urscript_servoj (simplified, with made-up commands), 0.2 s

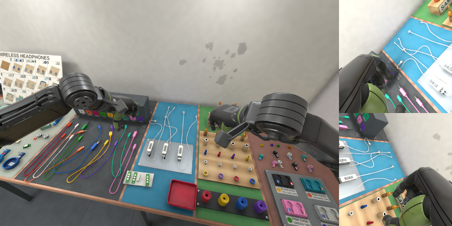R joints 60 48 -43 138 -127 100 -139, 418 -162 228, 14 -12 -98, 91 42 8, 22, tips 15 21 124, 16 72 125, 6 44 74, -10 40 66, -21 39 60. L joints 76 50 -66 117 66 -76 37, 490 145 206, 0 -1 -100, -89 45 0, 31, tips 15 -15 110, 16 -78 110, 6 -44 74, -10 -40 66, -21 -39 59. Torso joints 430. Base. Camera 119 -1 585, 74 -1 -67, -1 -100 0
right: servoj([1.0432, 0.8291, -0.7462, 2.4153, -2.2122, 1.7448, -2.4237])
right: rq_move(197)
right: set_thumb([0.015, 0.021, 0.124])
right: set_index([0.016, 0.072, 0.125])
right: set_middle([0.006, 0.044, 0.074])
right: set_ring([-0.010, 0.040, 0.066])
right: set_little([-0.021, 0.039, 0.060])
left: servoj([1.3311, 0.8806, -1.1436, 2.0452, 1.1462, -1.3248, 0.6515])
left: rq_move(173)
left: set_thumb([0.015, -0.015, 0.110])
left: set_index([0.016, -0.078, 0.110])
left: set_middle([0.006, -0.044, 0.074])
left: set_ring([-0.010, -0.040, 0.066])
left: set_little([-0.021, -0.039, 0.059])
set_torso([0.430])
set_base([0.000, 0.000, 0.0000])

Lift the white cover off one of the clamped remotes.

right: servoj([1.0484, 0.7063, -0.8447, 2.3820, -2.3163, 1.7124, -2.5203])
right: rq_move(216)
right: set_thumb([0.016, 0.028, 0.123])
right: set_index([0.016, 0.061, 0.123])
right: set_middle([0.006, 0.044, 0.073])
right: set_ring([-0.010, 0.040, 0.065])
right: set_little([-0.021, 0.039, 0.059])
left: servoj([1.2887, 0.9478, -1.1268, 1.9963, 1.2572, -1.2099, 0.3903])
left: rq_move(168)
left: set_thumb([0.015, -0.014, 0.109])
left: set_index([0.016, -0.080, 0.109])
left: set_ring([-0.011, -0.040, 0.066])
left: set_little([-0.020, -0.039, 0.060])
set_base([0.000, 0.000, 0.0001])
